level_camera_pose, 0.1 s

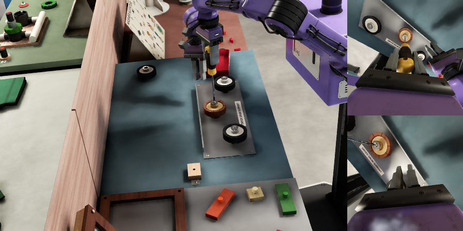R -9 1018 1694, -2 94 -35, -91 13 40, 16. L 35 881 1579, 0 100 0, -44 0 90, 35. Base. Camera 1123, -6 57 82, 99 10 0
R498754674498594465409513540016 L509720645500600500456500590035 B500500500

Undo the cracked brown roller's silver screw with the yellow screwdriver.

R498755674 L509720645501600500514500599025
